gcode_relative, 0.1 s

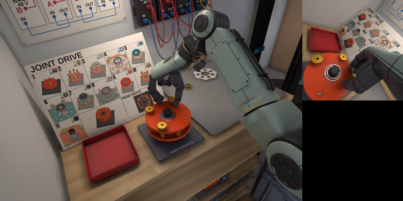R 589 18 112, -2 0 -100, 74 67 -1, 35, tips 27 25 150, 31 80 150, 8 79 149, -13 48 79. Base. Camera 155 265 504, 72 -31 -62, -48 -87 -11

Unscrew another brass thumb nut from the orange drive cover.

G91 G1 X5.3 Y-5.9 Z0.4 A0.0 B0.0 C0.0 S29.4
M100 (thumb) -1.1 0.5 -0.6
